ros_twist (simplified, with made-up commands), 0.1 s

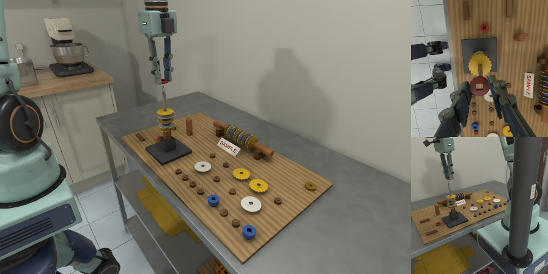R 443 114 304, 0 -1 -100, 98 21 0, 30. Base. Camera 92 -548 510, 54 68 -50, 79 -62 1

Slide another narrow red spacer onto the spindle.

twist: {linear: {x: 0.007, y: 0.008, z: -0.005}, angular: {x: 0.00, y: 0.00, z: 0.00}}
gripper: {position: 0.020}
cmd_vel: {linear: {x: 0.000, y: 0.000}, angular: {z: 0.00}}
